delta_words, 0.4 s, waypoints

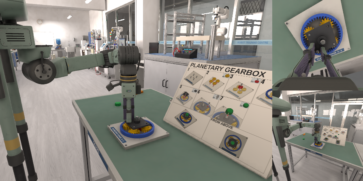R -30 292 643, 0 100 0, 6 0 -100, 18. Base. Camera 354, 0 27 96, 100 0 0

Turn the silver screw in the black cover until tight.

R left 3 up 1 away 6 ccw 54 B500500500
